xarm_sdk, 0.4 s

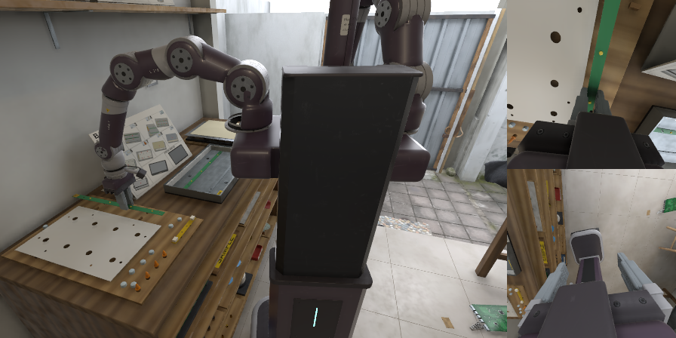R 334 -103 267, 0 0 -100, 0 -100 0, 94. L 102 638 63, 0 0 -100, 97 -23 0, 17. Base. Camera -628 131 637, 87 6 -50, 6 -100 -1
right.set_servo_cartesian([333.6, -102.6, 267.0, 179.9, 0.1, 0.0])
right.set_gripper_position(850)
left.set_servo_cartesian([102.2, 638.3, 63.0, 180.0, 0.0, 76.9])
left.set_gripper_position(153)
base.move(0.0, 0.0, 0.0)

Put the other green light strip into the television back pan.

right.set_servo_cartesian([334.0, -103.0, 266.9, 180.0, 0.1, 0.0])
left.set_servo_cartesian([151.7, 594.8, 80.3, 179.7, 0.2, 91.4])
left.set_gripper_position(0)
